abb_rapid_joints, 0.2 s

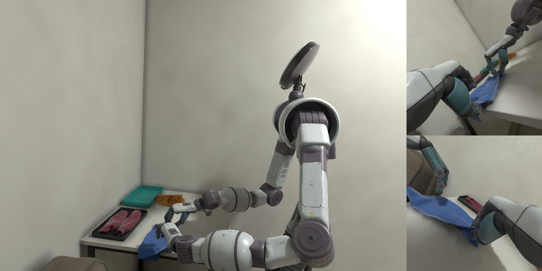R joints 17 9 -42 100 -27 -46 43, 616 103 24, 43 10 -90, 87 21 44, 0, tips 20 49 152, 27 65 155, 6 64 154. L joints 8 47 -18 93 131 -31 -94, 593 284 43, 44 -47 -77, -53 55 -64, 48, tips 21 -24 153, 30 -92 154, 6 -92 154. Torso joints 553. Base. Camera 266 1400 704, 16 -98 -14, -98 -17 6
T_ROB_R: MoveAbsJ [16.9,8.7,-41.7,100.4,-27.1,-46.2,42.5], vmax, fine, tool0;
T_ROB_R: g_MoveTo 0.0;
T_ROB_R: Set_thumb [19.7,49.3,152.4];
T_ROB_R: Set_index [27.5,64.9,154.6];
T_ROB_R: Set_middle [5.7,64.1,154.2];
T_ROB_L: MoveAbsJ [7.7,46.5,-18.0,92.9,131.2,-31.1,-94.5], vmax, fine, tool0;
T_ROB_L: g_MoveTo 48.3;
T_ROB_L: Set_thumb [21.5,-23.6,153.3];
T_ROB_L: Set_index [29.7,-92.3,154.5];
T_ROB_L: Set_middle [5.8,-92.3,154.3];
Set_torso [553.2];
Set_base [0.0,0.0,0.0];

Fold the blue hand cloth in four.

T_ROB_R: MoveAbsJ [16.9,8.7,-41.7,100.2,-27.1,-46.0,42.6], vmax, fine, tool0;
T_ROB_R: Set_thumb [24.3,69.8,144.3];
T_ROB_R: Set_index [28.6,49.0,148.1];
T_ROB_R: Set_middle [6.2,57.2,151.0];
T_ROB_L: MoveAbsJ [7.1,44.5,-16.2,91.9,132.4,-33.4,-97.1], vmax, fine, tool0;
T_ROB_L: g_MoveTo 47.0;
T_ROB_L: Set_thumb [21.5,-24.6,153.3];
T_ROB_L: Set_index [29.8,-91.3,154.5];
T_ROB_L: Set_middle [5.7,-92.2,154.4];
Set_base [0.0,0.1,0.0];
